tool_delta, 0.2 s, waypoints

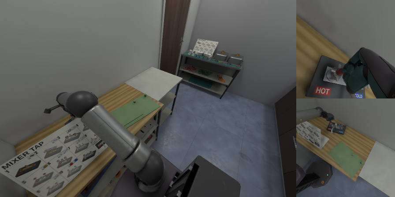R -595 623 498, 0 100 0, -81 0 59, 0, tips 21 44 80, 17 48 125, 6 43 74, -10 40 67, -22 39 60. Base. Camera 756, 0 68 73, 100 0 0

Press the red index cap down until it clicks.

R500498514t500500499i500500500m500500500r500499500l500500500 B500500500
